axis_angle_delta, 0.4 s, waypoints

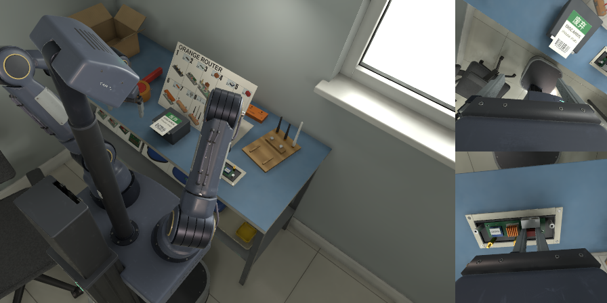R 435 -11 24, 0 0 -100, 3 100 0, 17. L 279 300 213, 0 0 -100, 41 -91 0, 110. Base. Camera -245 -464 1119, 53 31 -79, 59 -80 8

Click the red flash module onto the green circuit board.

right position: 0.1 0.0 -0.1; gripper: 3.2
left position: 0.0 0.0 0.0
